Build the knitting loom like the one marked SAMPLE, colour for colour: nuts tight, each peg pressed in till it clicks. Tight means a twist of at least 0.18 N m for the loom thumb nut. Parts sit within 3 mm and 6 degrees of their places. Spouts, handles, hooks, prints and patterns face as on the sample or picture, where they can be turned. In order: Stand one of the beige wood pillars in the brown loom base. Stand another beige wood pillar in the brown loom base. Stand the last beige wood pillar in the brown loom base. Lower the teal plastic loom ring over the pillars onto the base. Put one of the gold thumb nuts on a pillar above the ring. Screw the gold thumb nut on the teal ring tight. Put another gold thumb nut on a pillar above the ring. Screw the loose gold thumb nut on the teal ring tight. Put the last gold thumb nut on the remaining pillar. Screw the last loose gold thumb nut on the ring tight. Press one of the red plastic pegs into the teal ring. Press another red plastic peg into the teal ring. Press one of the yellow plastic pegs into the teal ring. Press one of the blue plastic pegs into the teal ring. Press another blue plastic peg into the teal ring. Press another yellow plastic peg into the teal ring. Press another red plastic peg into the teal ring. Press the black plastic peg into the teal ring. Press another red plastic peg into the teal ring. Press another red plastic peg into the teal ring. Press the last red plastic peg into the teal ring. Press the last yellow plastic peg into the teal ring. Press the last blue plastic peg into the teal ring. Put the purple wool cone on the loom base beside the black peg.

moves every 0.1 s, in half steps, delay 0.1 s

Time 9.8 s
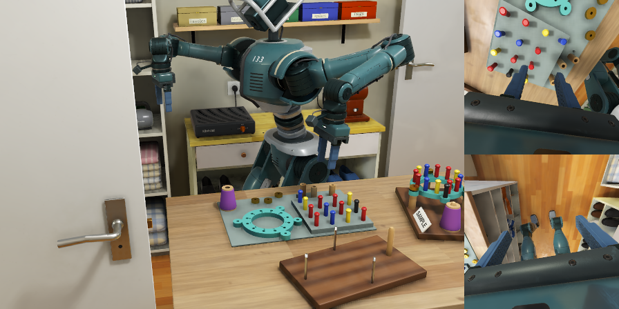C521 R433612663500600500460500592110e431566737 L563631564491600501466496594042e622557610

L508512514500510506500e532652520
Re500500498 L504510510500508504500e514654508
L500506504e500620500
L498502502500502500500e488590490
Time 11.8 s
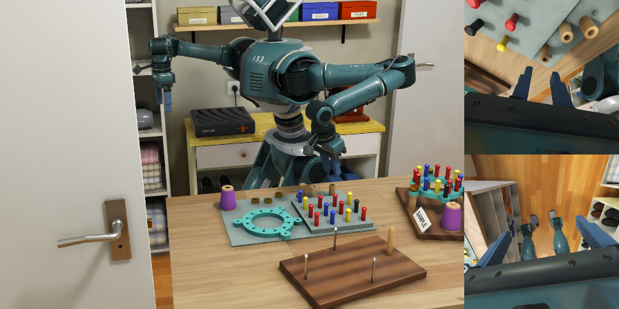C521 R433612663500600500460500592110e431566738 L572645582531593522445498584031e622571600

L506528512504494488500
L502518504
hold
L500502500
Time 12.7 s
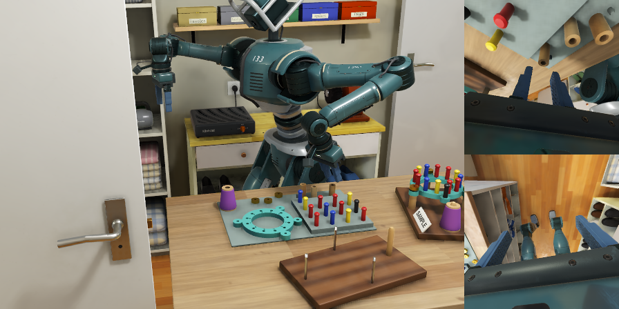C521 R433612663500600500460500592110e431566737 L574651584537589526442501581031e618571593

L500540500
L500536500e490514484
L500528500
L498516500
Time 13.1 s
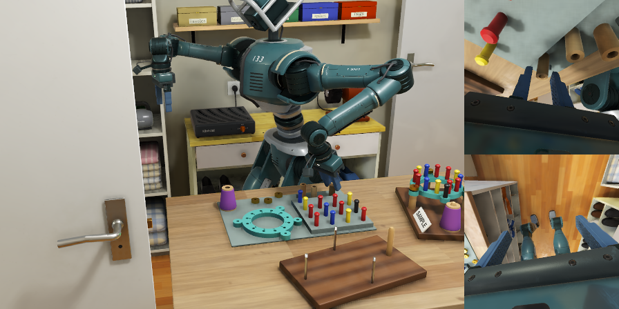C521 R433612663500600500460500592110e431566737 L574659584537589526442501581031e616572589

L500506500
hold
L500500500500500500469
hold
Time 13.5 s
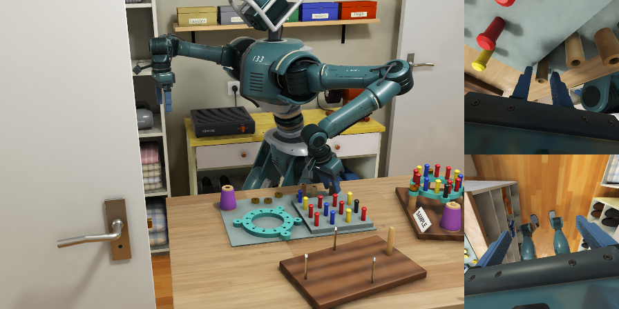C521 R433612663500600500460500592110e431566737 L574660584537589525442501581031e616573589

hold
hold
hold
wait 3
L500482500
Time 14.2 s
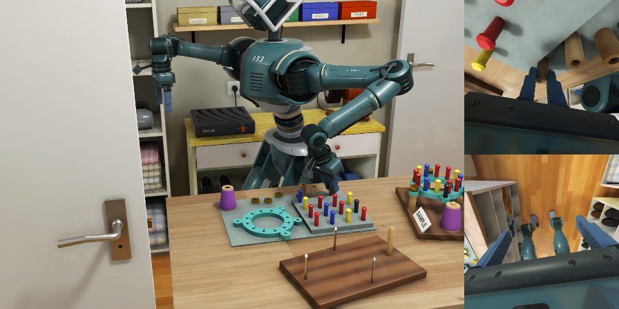C521 R433612663500600500460500592110e431566737 L574660584537589526442501581018e616573589

L500462498
L496440490498508502500
L492428476498516506500e514496526
L486434454500524508500
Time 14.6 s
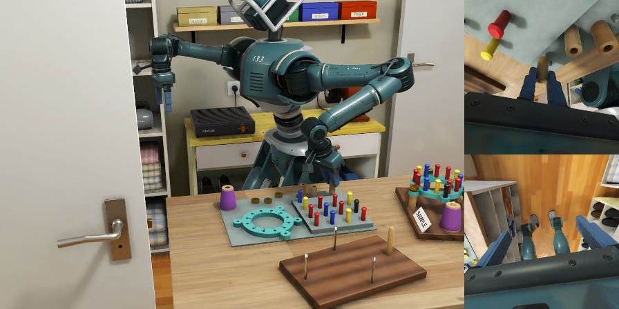C521 R433612663500600500460500592110e431566737 L573653583537590524443501582018e618571592

L480452434500532508500
L472472418498536508500
L470486414498536508500
L472492414498536508500e476514462
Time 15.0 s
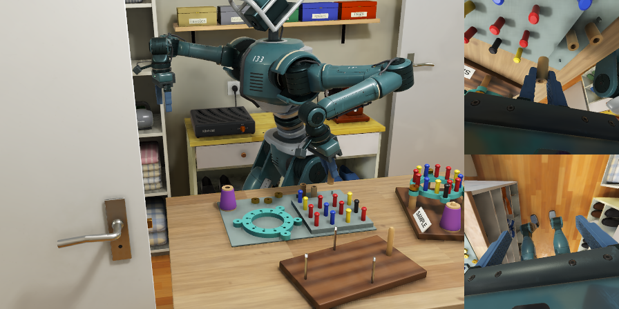C521 R433612663500600500460500592110e431566737 L569642571536592516462498592018e616572590

L472492414498536508500e476516464
L472492414496536506500
L472492412496536504500
L472492412496536504500
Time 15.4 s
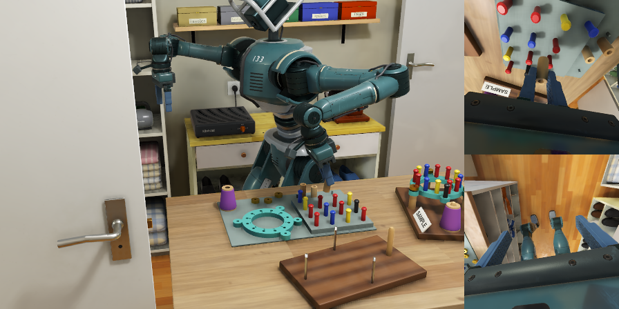C521 R433612663500600500460500592110e431566737 L564641555534594508483497599018e611574582

L472490412496536504500
L472490414496536502500
L472490414496536502500
L470492414496536500500
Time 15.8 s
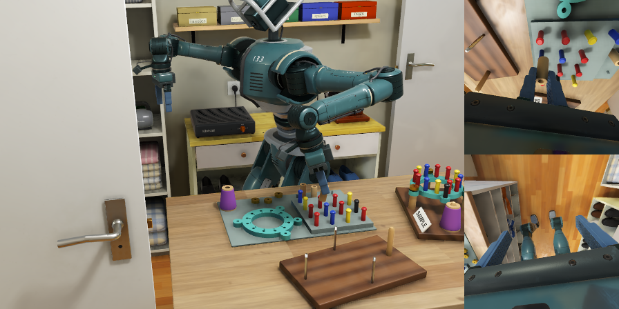C521 R433612663500600500460500592110e431566737 L557639534532595496513499599018e604575574

L472492414496536500500
L470490414496538498500
L472490414494538498500
L472490414494536496500
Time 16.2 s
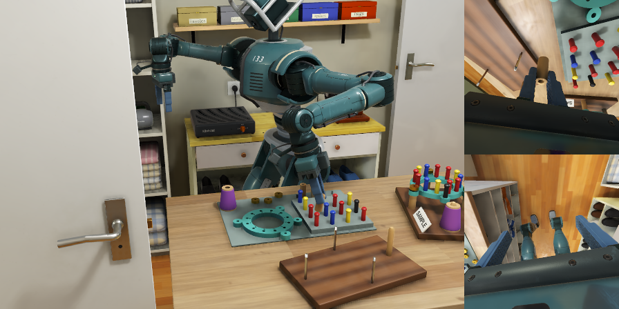C521 R433612663500600500460500592110e431566737 L551637517530594487538501593018e595577568

L472490414494536496500
L470490414496536494500
L470490414494536494500
L472490414494536494500
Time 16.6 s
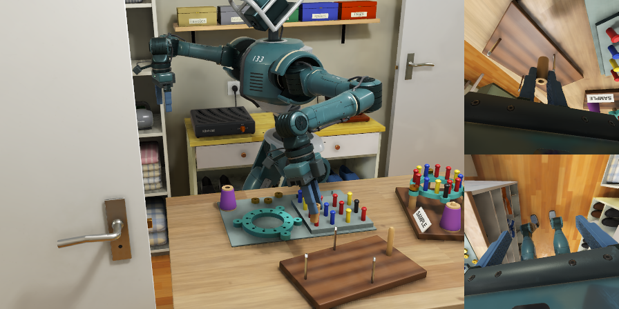C521 R433612663500600500460500592110e431566738 L545635499529593477561501580018e585579562

L472488412494536492500
L472490414494536492500
L472494420494532492500
L480506442494524494500
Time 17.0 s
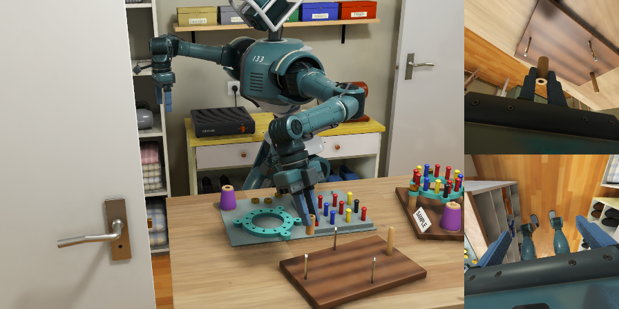C521 R433612663500600500460500592110e431566738 L538633481526591467579499561018e572583557

L488518466496514496500
L496516484
hold
L500500500
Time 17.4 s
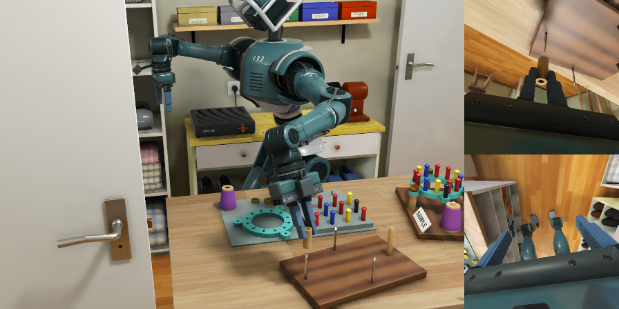C521 R433612663500600500460500592110e431566738 L536635472526589462585497552018e564585555

hold
hold
hold
L500504502
L500506502
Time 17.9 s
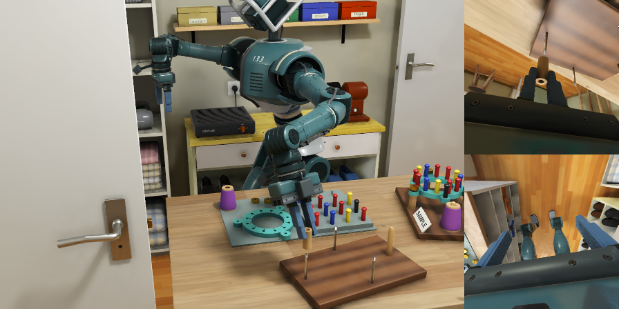C521 R433612663500600500460500592110e431566737 L536636472525589462586498552018e564585555

L500512502
L498514500
L498516500
L500516500e500496498
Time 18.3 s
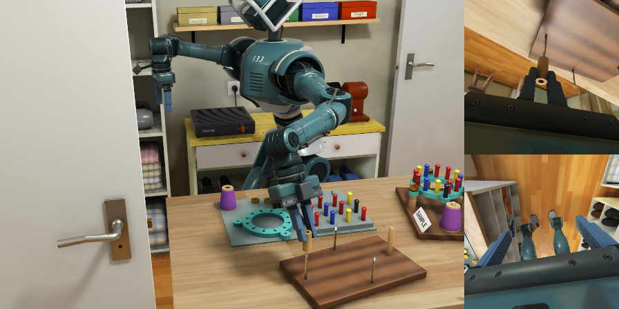C521 R433612663500600500460500592110e431566737 L536638473525589462585498552018e564585555

L500518500
L500520500
L500534500
L500546500
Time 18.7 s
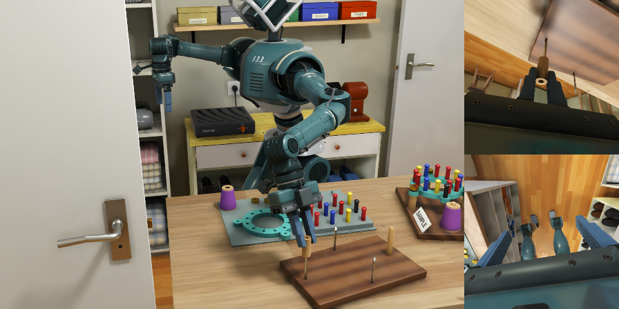C521 R433612663500600500460500592110e431566737 L535641472525589462586498552018e564585555

L500554500
L500554500
L500546500
L500536500
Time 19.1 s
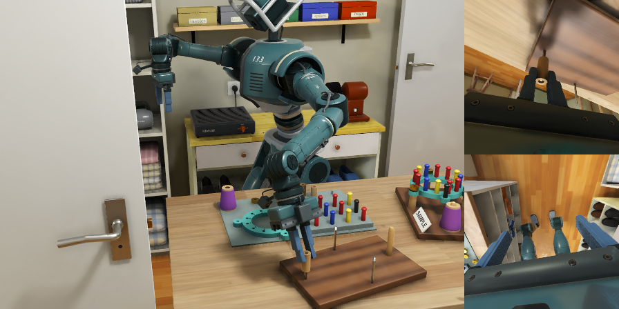C521 R433612663500600500460500592110e431566737 L536652473525589462586498552018e562588555

L500520500
hold
hold
L500500500500500500510
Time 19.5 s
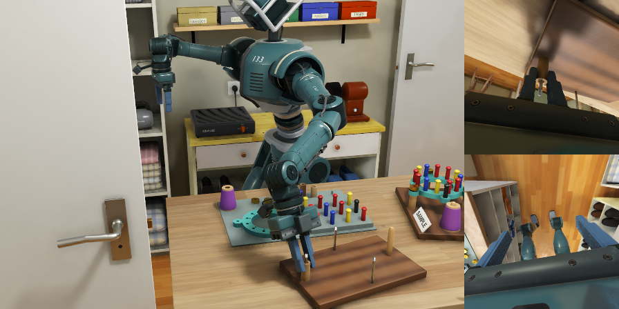C521 R433612663500600500460500592110e431566737 L536657473525589462586498552018e561589555

L500500500500500500509
hold
hold
L500498500
L500482500
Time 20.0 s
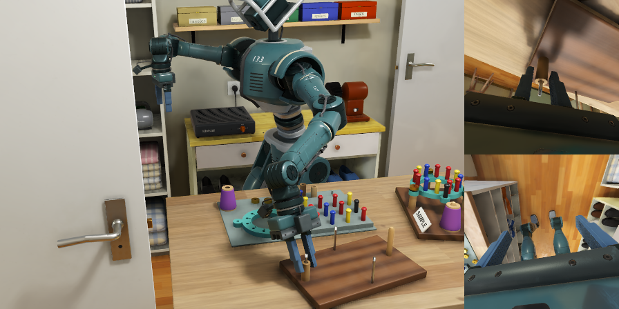C521 R433612663500600500460500592110e431566737 L536657473525589462586498552027e561589555

L500460502500500500504
L502432508504500502500
L504414520508502504500
L510418550514502506500
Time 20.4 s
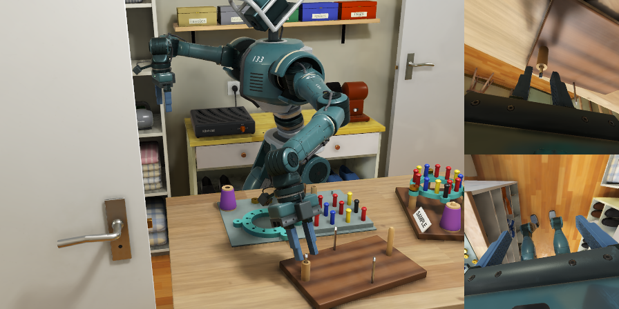C521 R433612663500600500460500592110e431566737 L536647474524590464586498552031e563587555

L516440580520502510500
L520472602524502512500
L522498614526504512500
L522516620526504512500
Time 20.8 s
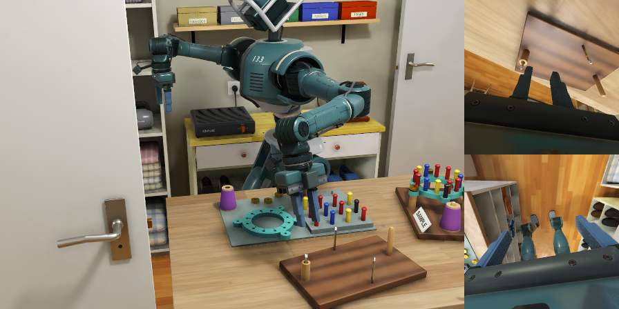C521 R433612663500600500460500592110e431566737 L539636490517595476587497550031e578582559

L522520620526504512500
L522520618526502512500
L522518618528502512500e562488542
L524518620528502512500e560492546
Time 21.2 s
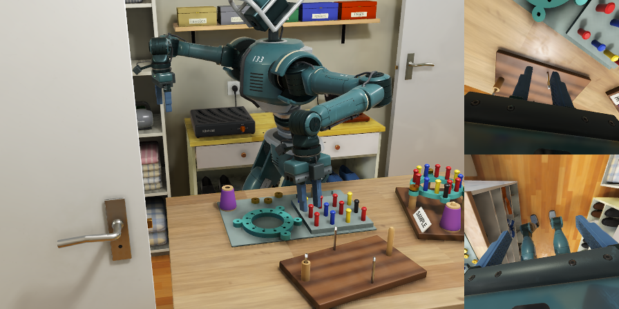C521 R433612663500600500460500592110e431566737 L544639515509599492588496547031e594577567

L522518620526504514500e562494552
L524518620526504514500
L522518620526504514500
L522518618526502512500
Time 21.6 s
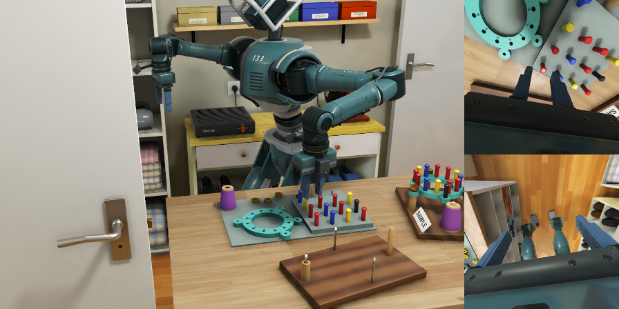C521 R433612663500600500460500592110e430566737 L549643539500600510590496544031e607575577

L522516618526502514500
L522516620526504514500e542498562
L522514618524504514500e542502566
L520514612524502514500
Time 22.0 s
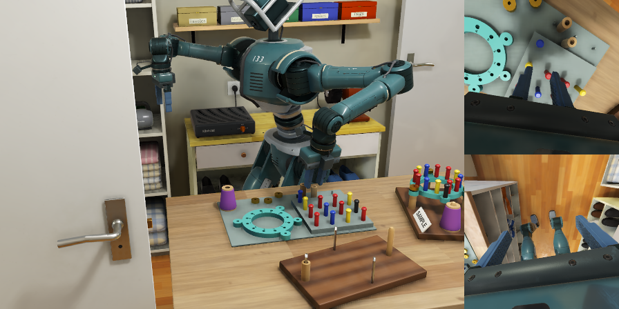C521 R433612663500600500460500592110e431566737 L554646564491596527591497541031e617573590

L518516600522502512500
L514524570516502508500
L508526536
L502520512504500502500
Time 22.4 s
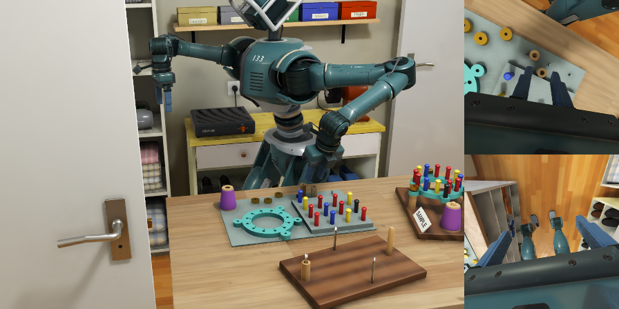C521 R433612663500600500460500592110e430566737 L558650581485591539592498539031e623573601

hold
hold
hold
L502518498
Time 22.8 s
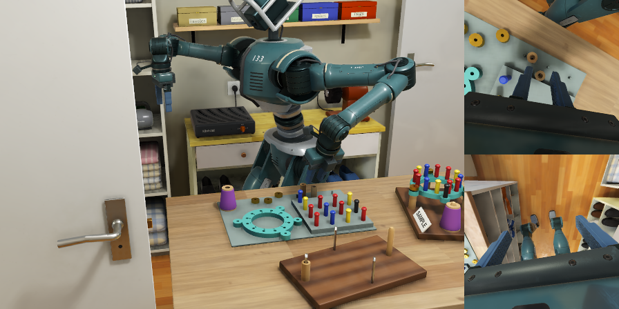C521 R433612663500600500460500592110e430566738 L558651582484590540592498539031e623573601

L502536498e498516492
L500542498e496514486
L500538498e496514488
L500524500e496506490
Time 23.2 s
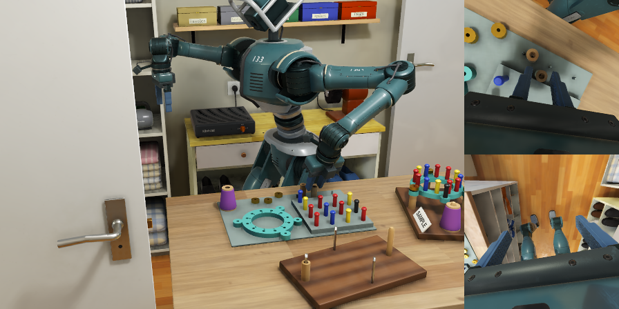C521 R433611663500600500460500592110e431566738 L558658582484590540592498539031e622575599

Le500502498
hold
L500500500498500500469
hold
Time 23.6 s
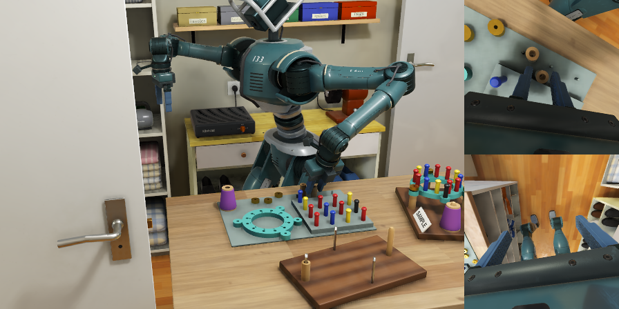C521 R433612663500600500460500592110e431566737 L558660582484590540592498539031e622576598

L500500500500500500500
hold
hold
hold
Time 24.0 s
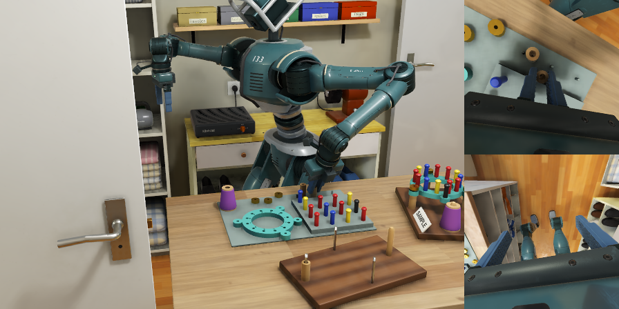C521 R433612663500600500460500592110e431566737 L558660582484590540592499539017e622576598

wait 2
L500480500
L500458498500498500500
L502432488500494496500
L504418474498486494500e506482520
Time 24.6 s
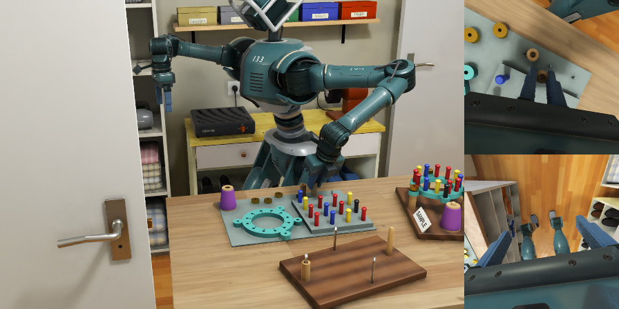C521 R433612663500600500460500592110e431566737 L558655581484591539592498540017e622574600

L508422444496470488500e502486508
L510438414492454482500e492482488
L512464394490442478500e484482470
L514484384488434476500e480488462
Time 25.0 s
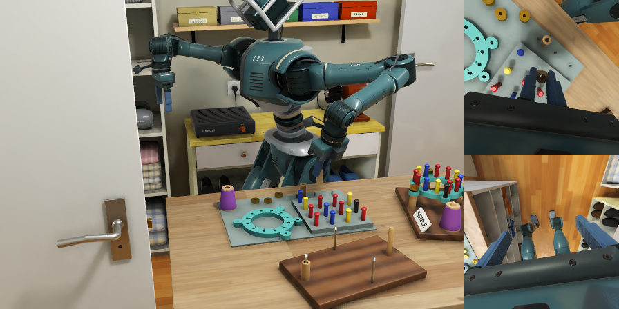C521 R433612663500600500460500592110e431566737 L559640568485594531578492562017e622570601

L516494380488426478500
L516496378486422482500
L516494378482416484500
L516494378482412486500e476492466
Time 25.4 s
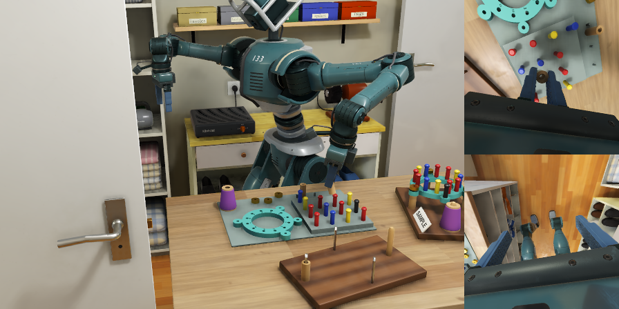C521 R433612663500600500460500592110e431566738 L562638543487598515534491593017e618568593

L516494378482408492500e476504464
L516494378480408496500
L516494376478408500500
L516494378478410506500
